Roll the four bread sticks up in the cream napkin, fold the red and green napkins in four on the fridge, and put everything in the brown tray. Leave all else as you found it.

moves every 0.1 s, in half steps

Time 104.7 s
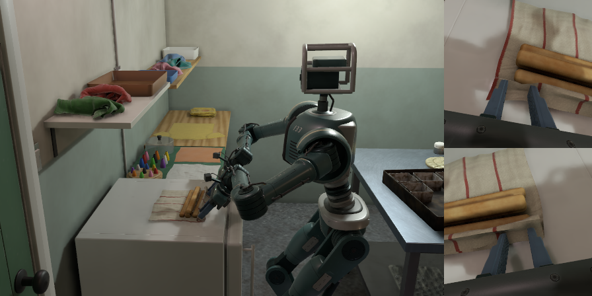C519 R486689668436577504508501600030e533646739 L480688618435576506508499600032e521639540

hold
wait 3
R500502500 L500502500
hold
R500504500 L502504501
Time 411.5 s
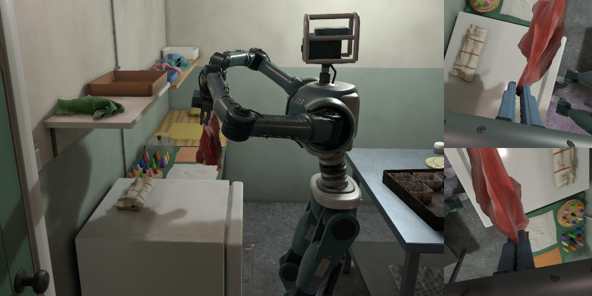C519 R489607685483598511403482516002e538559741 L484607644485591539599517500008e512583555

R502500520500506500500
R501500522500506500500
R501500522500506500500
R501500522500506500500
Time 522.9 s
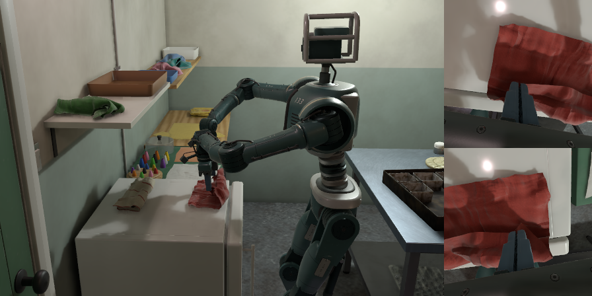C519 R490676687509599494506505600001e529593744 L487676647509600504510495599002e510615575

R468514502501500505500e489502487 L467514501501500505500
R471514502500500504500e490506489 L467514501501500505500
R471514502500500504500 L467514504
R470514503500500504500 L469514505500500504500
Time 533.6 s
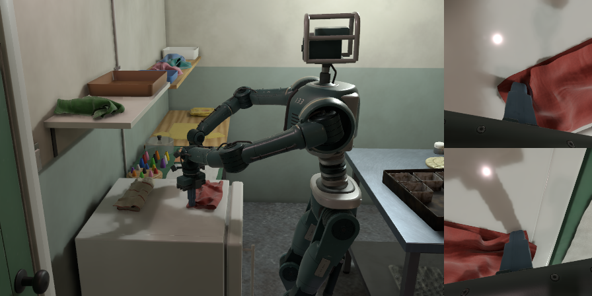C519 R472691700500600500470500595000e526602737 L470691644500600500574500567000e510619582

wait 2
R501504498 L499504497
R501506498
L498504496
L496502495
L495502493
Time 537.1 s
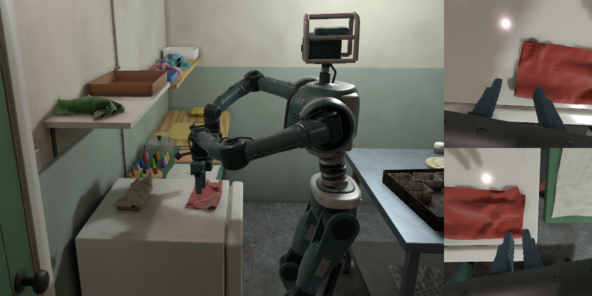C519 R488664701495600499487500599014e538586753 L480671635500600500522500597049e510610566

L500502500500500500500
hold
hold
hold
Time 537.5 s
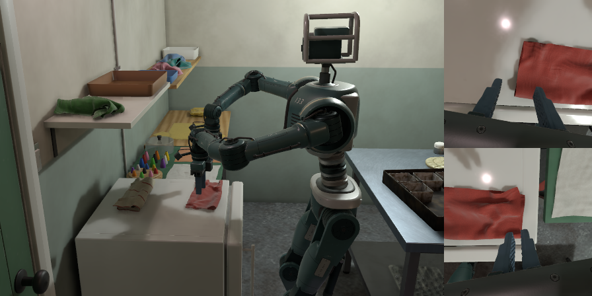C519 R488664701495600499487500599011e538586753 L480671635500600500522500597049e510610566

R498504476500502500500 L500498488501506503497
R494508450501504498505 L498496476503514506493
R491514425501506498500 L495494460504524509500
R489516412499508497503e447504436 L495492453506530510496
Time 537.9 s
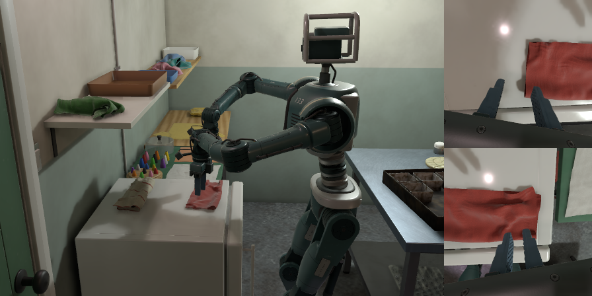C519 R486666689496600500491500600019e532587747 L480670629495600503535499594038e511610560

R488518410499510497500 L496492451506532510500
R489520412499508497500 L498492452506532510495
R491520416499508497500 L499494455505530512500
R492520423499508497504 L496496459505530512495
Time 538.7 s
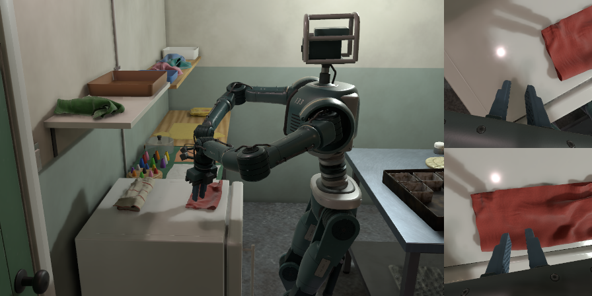C519 R482676656499600501503499600023e517593718 L479669611485597518574499567019e523607536

R494530439498508499500 L501500466508532507500
R494528443500508500503 L500500468508532507495
R495530446500508500500 L501500470509532505500
R494530450498506499500 L503502472509532505500
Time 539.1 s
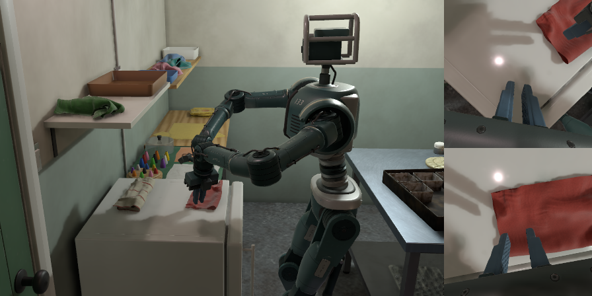C519 R480682644500600501509499600026e514599705 L479668604486595528588499548013e529607529

R494526462498506499500 L501502478506526506500
R497518477 L499500486504516505500
R499510490 L501500494503508502500
L501500498500504500503
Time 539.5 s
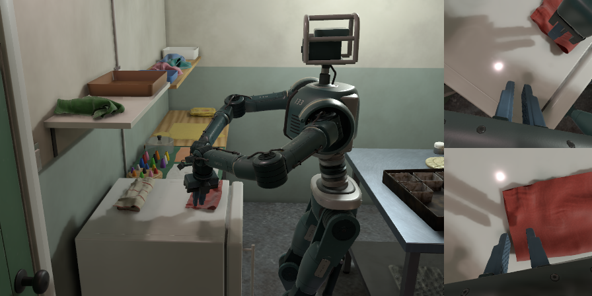C519 R480686640501600500511500599026e514603699 L479669601487594532593500538014e533607525

R500500500 L500500500
L500500500500500500495
hold
hold
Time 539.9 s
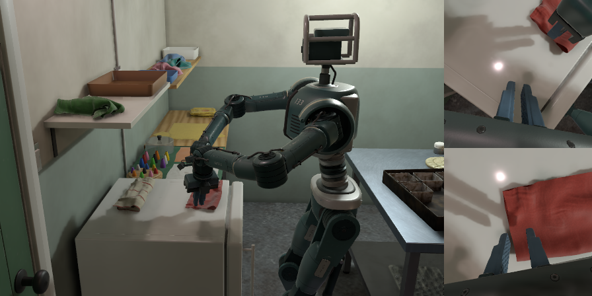C519 R480685640500600500511500599026e514603699 L479669601487594532593500538011e533607525

hold
R497504501500500500497
R495510501500500500494
R495516501
R496520502
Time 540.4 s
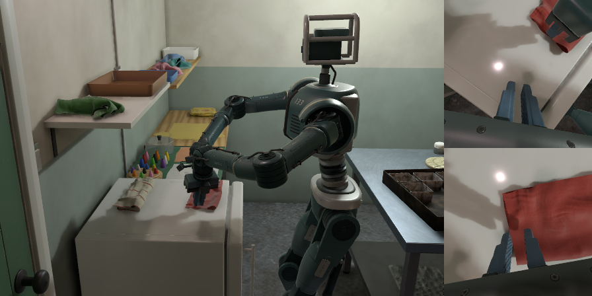C519 R479687640501600500511500599020e514604699 L479669601487594532593500538011e533607525

R497520501
R497520501
R500518500e503504495
R500512500
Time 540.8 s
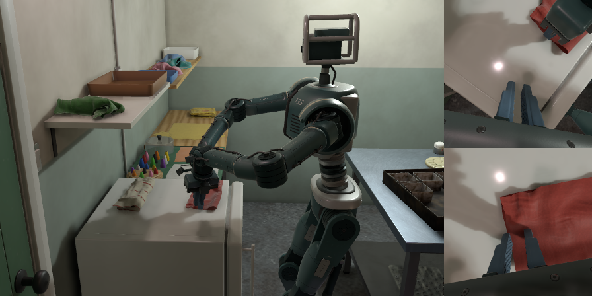C519 R479692640501600500511500599020e515607698 L479669601487594532593500538011e533607525

R500506500
hold
hold
R502506501500502500496
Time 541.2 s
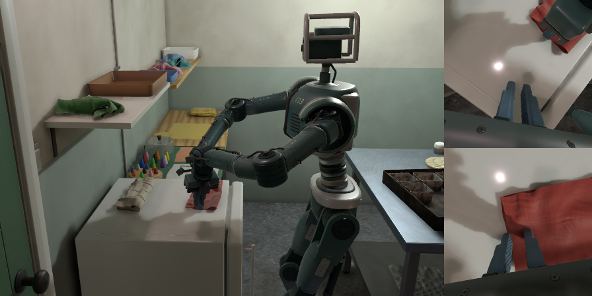C519 R478692640500600500511500599020e515606697 L479669601487594532593500538011e533607525

R501506503500502500492
hold
R501506505501500498497
hold
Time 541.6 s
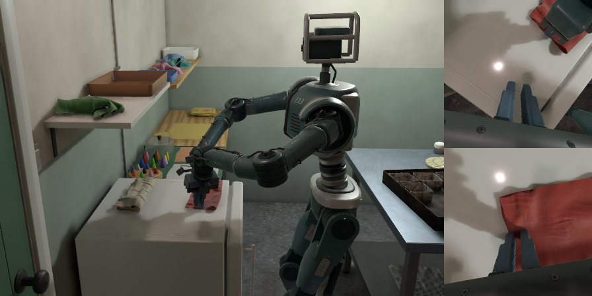C519 R479692640500600500512500599010e515606698 L479669601487594532593500538011e533607525

R501506505500500500497
R501506505
R500506507
R500506507
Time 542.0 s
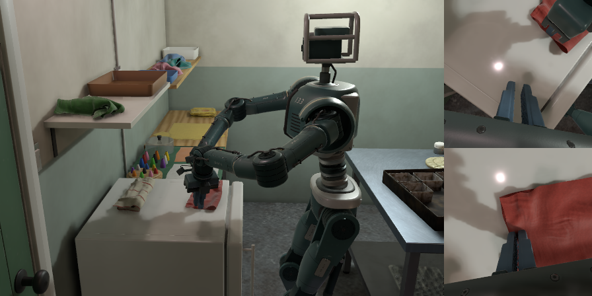C519 R479692641500600500512500599004e515606698 L479669601487594532593501538011e533607525

R500506507501500498495
hold
R501506505
hold
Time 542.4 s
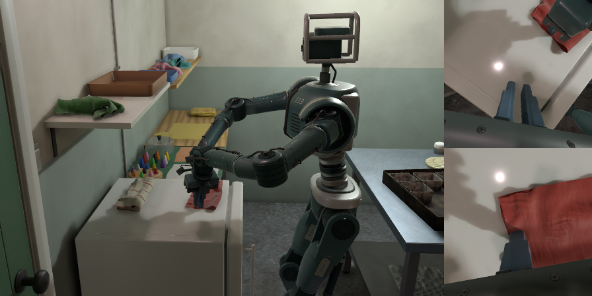C519 R479692642500600500512500599000e515606699 L479669601487594532593501538011e533607525

hold
hold
R502488501502508501500 L496500491
R501474498502516501510 L495500481
R498474496500526500507 L498500476
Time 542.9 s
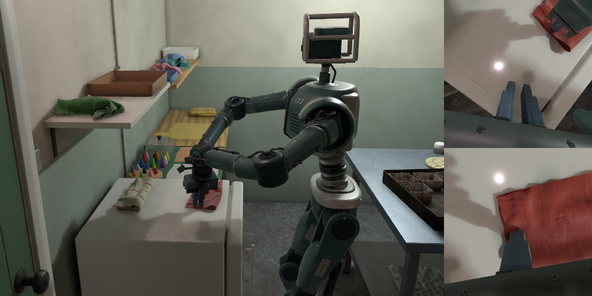C519 R479689642500600500517500598000e515605700 L479669599487594532593500538011e534606524

R499486497501532498509 L501498475502498501500
R501494498501534498500 L500498477
R501496498500534500512e498494496 L500496479
R501496498500536500500 L500494479503498499500
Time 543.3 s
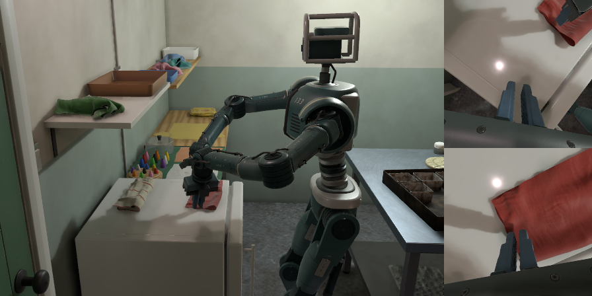C519 R479687641500600500541499591011e515603699 L479668594486594532592501538011e537606522

R498496499500536500505 L502494480
R498496499500534500500 L503494483502498501500
R500498500500534500504 L504496486
R500500500500534500500 L504496489502498501500
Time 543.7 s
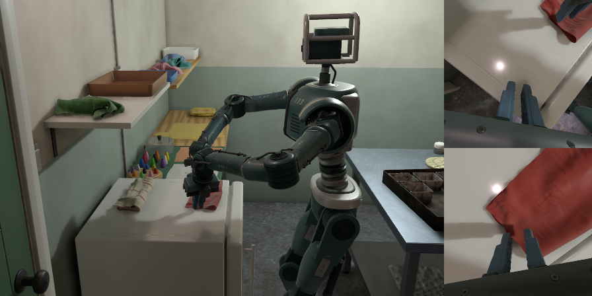C519 R479686641500600500563499577020e514603699 L479667591485593534592500540011e540605519

R500500500500534500503e499494497 L504496489
R501500498500536500500 L503498490
R499500497500536500500 L502500489502498501500
R500502500500534500500 L502500489
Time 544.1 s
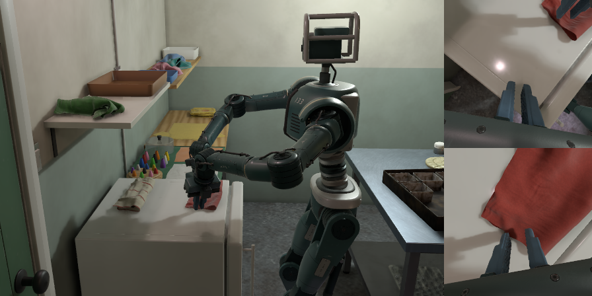C519 R479686641500600500581499558023e514603699 L480666588484593534591500541011e543604518

R500502500500534500504 L501500491
R500502500500534500500 L501500494502498501500
R498502499500534500500 L502500492
R499502497500534500500e501496498 L501500491
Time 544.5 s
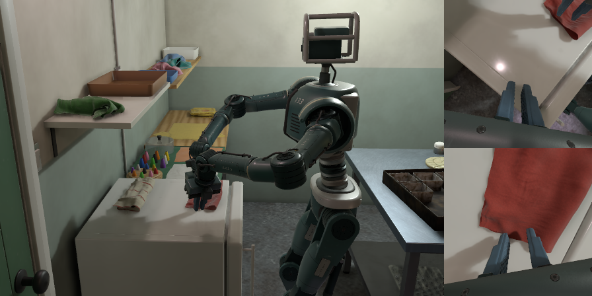C519 R479687641500600500594500535027e514603699 L480666587483592535591500542011e544604516

R501504498500534500504 L500500493502498501500
R500504500500536500500 L501500494
R501506498500536500500 L501500494
R499506497500534500500 L500500496502498501500
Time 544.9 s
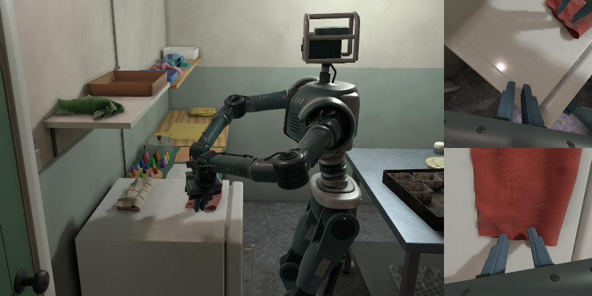C519 R479688640500600500600500510031e515603698 L481666585482592536590500543011e546604516

R499506497500532500503
R498504499500526500500 L501500498
R500504500500518500500e499496497
R500504500500510500500
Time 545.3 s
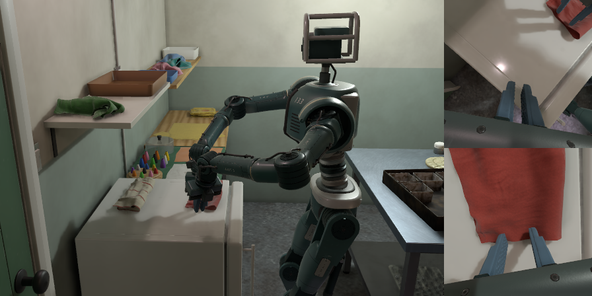C519 R478689640500600500599500490034e515604698 L481666585482591536590500544011e546604515

hold
hold
hold
R501506498
R500514496
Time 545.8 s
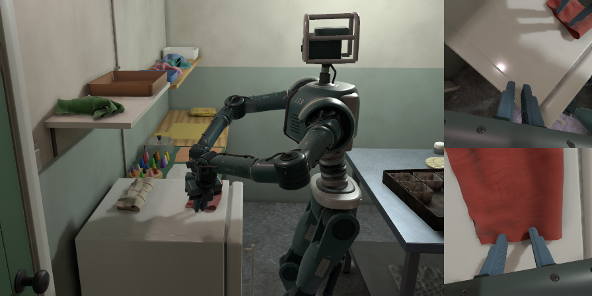C519 R478689640500600500599500488034e515604697 L481666585482591536590500544011e546604515

R500518496
R498516496
R499510497
hold
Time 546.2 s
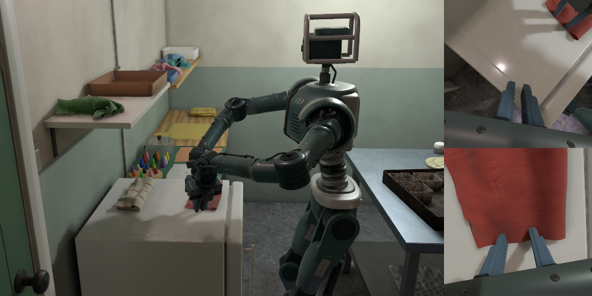C519 R478692639500600500599500488034e515606696 L481666585482591536590501544011e546604515

hold
R500506500500500500497
hold
hold
hold
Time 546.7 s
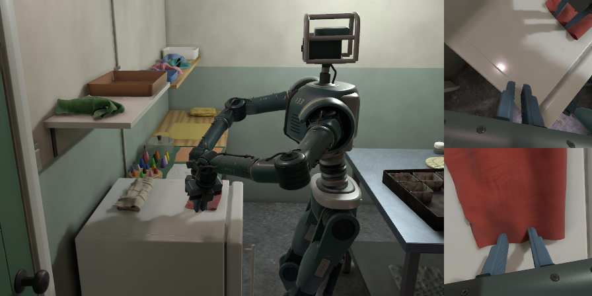C519 R478692639500600500599500488031e515606696 L481666585482591536590501544011e546604515

R500506500498500499496
hold
R502506501
hold
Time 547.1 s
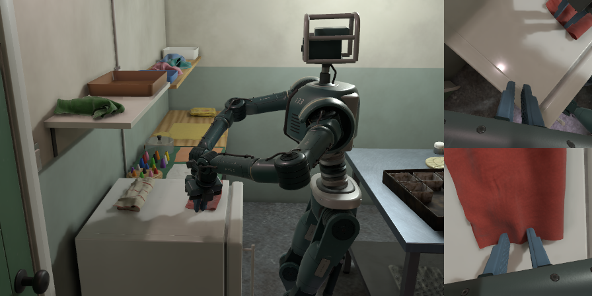C519 R478692639500600500599500488027e515606696 L481666585482591536590501544011e546604515

R502506501501500498497
hold
hold
R502506501500500500500
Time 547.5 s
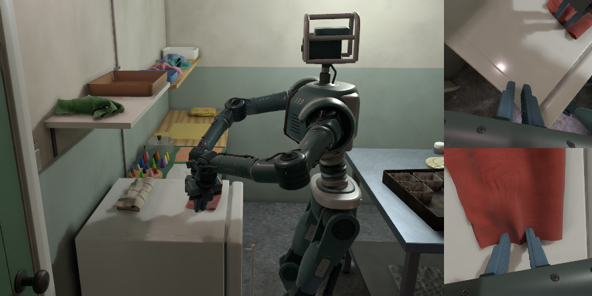C519 R478692639500600500599500488025e515606696 L481666585482591536590501544011e546604515

R502506501500500500497
hold
hold
hold
R500506500500500500496
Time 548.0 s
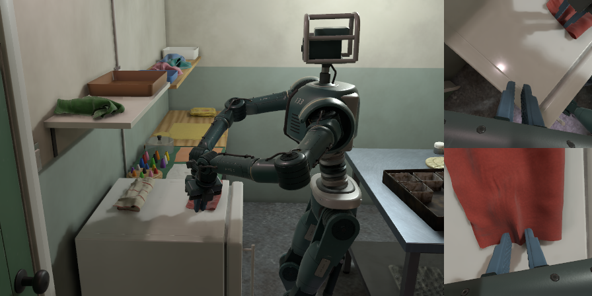C519 R478692639500600500599500488018e515606696 L481666585482591536590501544011e546604515

hold
hold
hold
R502506501500500500497
hold
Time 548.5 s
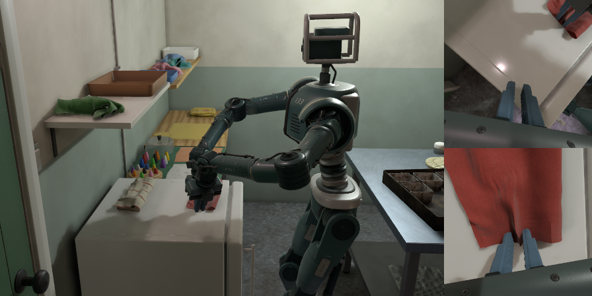C519 R478692639500600500599500488015e515606696 L481666585482591536590501544011e546604515

hold
hold
R499506502501500498497
hold
hold
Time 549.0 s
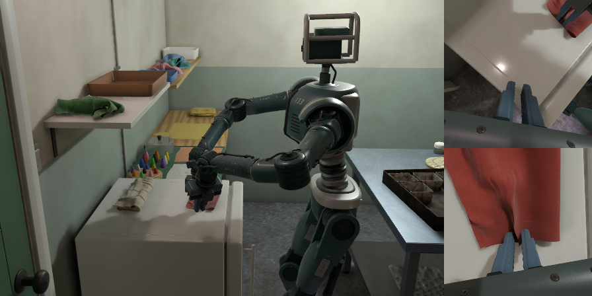C519 R478692639500600500599500488012e515606695 L481666585482591536590501544011e546604515

hold
R502506501500500500497
hold
hold
hold
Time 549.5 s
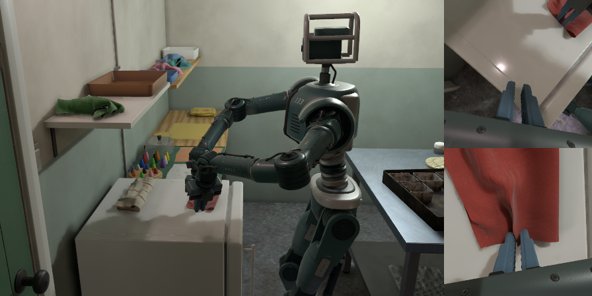C519 R478692639500600500599500488009e515606696 L481666585482591536590501544011e546604515

R502506501500500500497
hold
R499506502500500500505
hold
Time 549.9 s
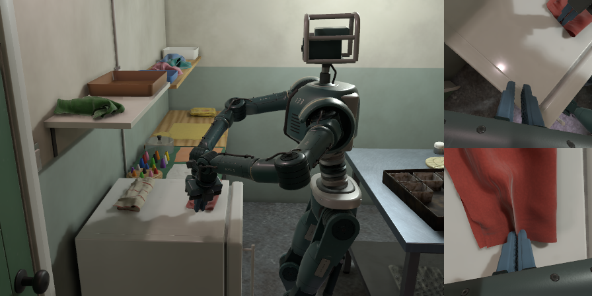C519 R478692639500600500599500488004e515606696 L481666585482591536590501544011e546604515

R499506502500500500497
R500506500500500500497
hold
R499506502500500500504
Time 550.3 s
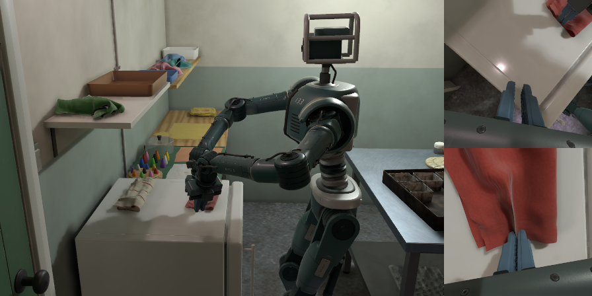C519 R478692639500600500599500488002e515606696 L481666585482591536590501544011e546604515

R499506502500500500495
hold
hold
hold
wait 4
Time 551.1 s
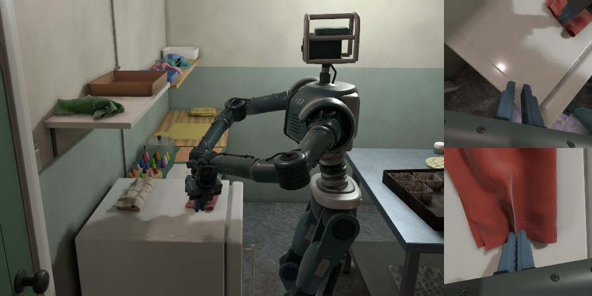C519 R478692639500600500599500488002e515606696 L481666585482591536590501544011e546604515

R499506502500500500510
R499506502500500500506
R502506501501500498503
R502506501
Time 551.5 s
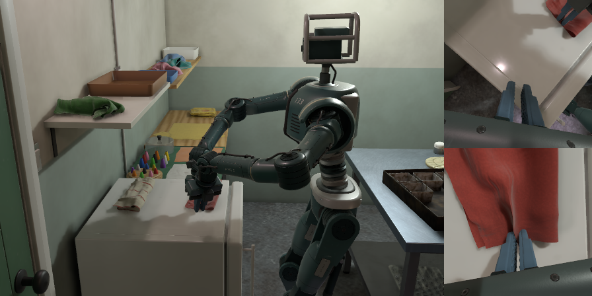C519 R478692639500600500599500488009e515606696 L481666585482591536590501544011e546604515

hold
hold
R502506501500500500505
hold
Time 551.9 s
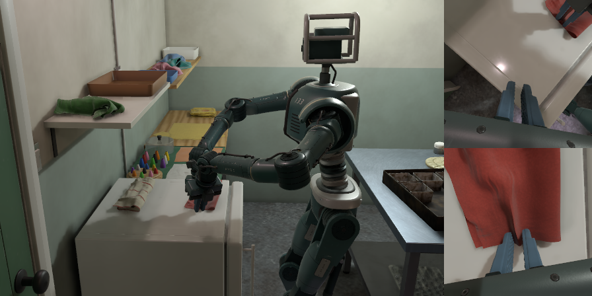C519 R478692639500600501599500488016e515606695 L481666585482591536590501544011e546604515

R499506502
hold
R499506502500500500506
hold
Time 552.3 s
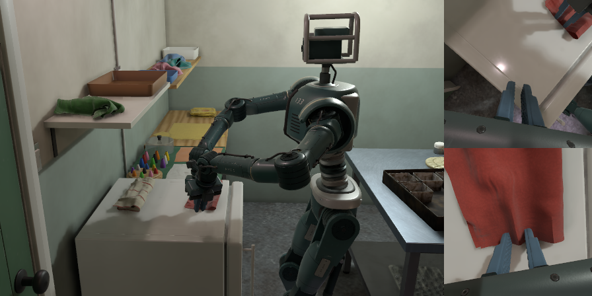C519 R478692639500600500599500488021e515606696 L481666585482591536590501544011e546604515

hold
hold
R501506503500500500505
hold
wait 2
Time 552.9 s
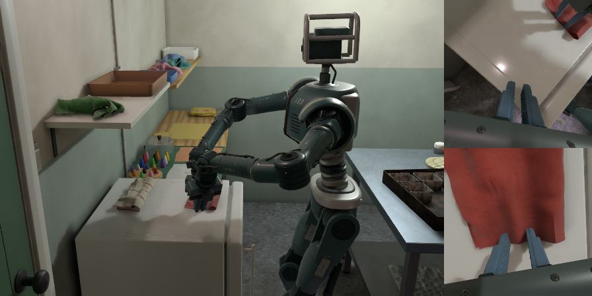C519 R478692639500600500599500488026e515606696 L481666585482591536590501544011e546604515

R500506500501500498506
hold
R502506501
hold
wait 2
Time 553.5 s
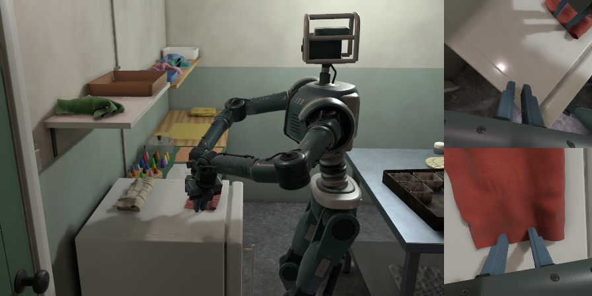C519 R478692639500600501599500488032e515606695 L481666585482591536590501544011e546604515

R502494501500496500500
R502482501500490500500
R499476502500482500500
R499478502498476499504
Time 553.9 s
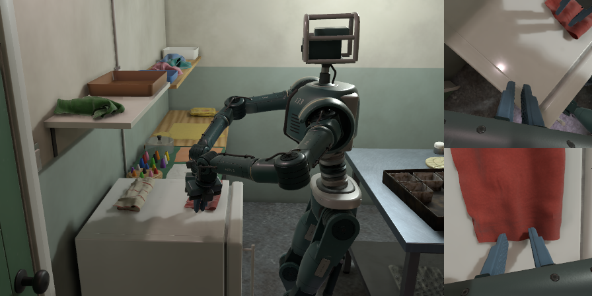C519 R478688639500600501600500498033e515604697 L481666585482591536590500544011e546604515

R499484502498470499500
R499490502500464500500e499488502
R502492501500462500500
R502492501500464500504
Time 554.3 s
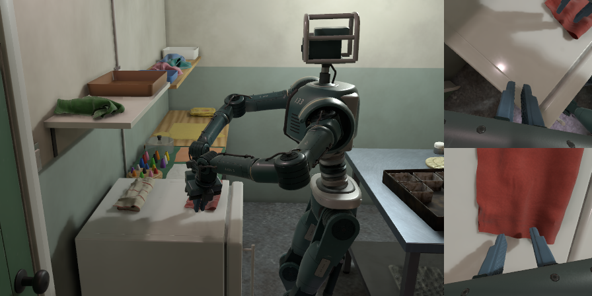C519 R478686639501600500597499524040e514602698 L481666585482591536590500544011e546604515

R501494503500464500500
R500496504500464500500
R500498504500464500500
R501500503500464500504
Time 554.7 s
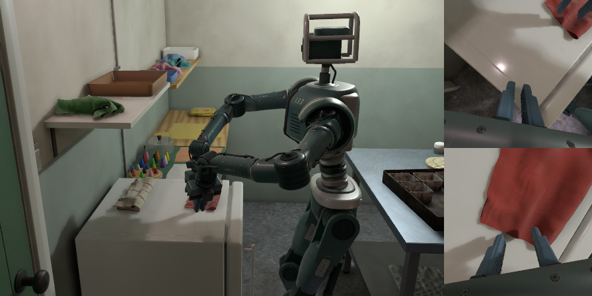C519 R478685640501600500587499549044e514602699 L481666585482591536590500544011e546604515

R501500503500464500500
R501500503500464500500
R501500503500464500500e501492503
R501500503500464500503
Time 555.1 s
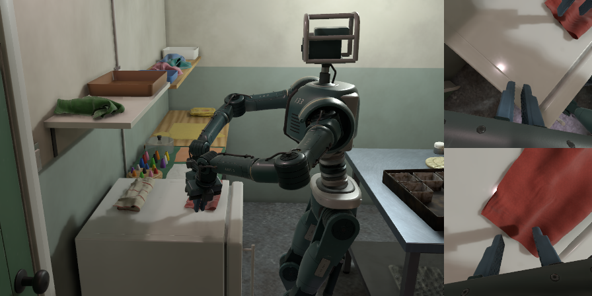C519 R478685641501600500571500571047e514602699 L481666585482591536590500544011e546604515

R501502503500464500500
R501504503500464500500
R501504503500464500500
R501504503500464500503
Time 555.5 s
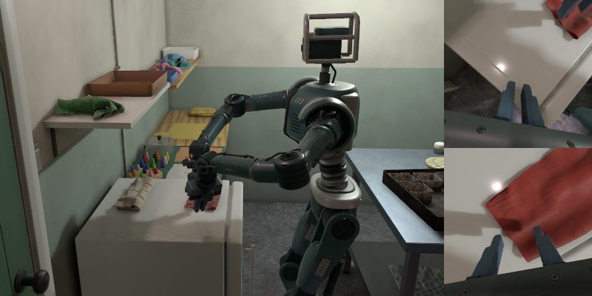C519 R479685641501600500549499587050e514602700 L481666585482591536590500544011e546604515

R501504503500464500500
R499506502499464502500
R499508502499464502500
R501508503500464500500
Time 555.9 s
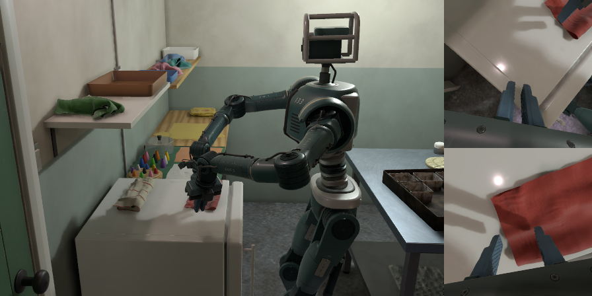C519 R479687642500600500524500597050e515604701 L481666585482591536590500544011e546604515

R501506503500472500500e500498500
R500504500500482500503
R501502498500490500500
R500502500
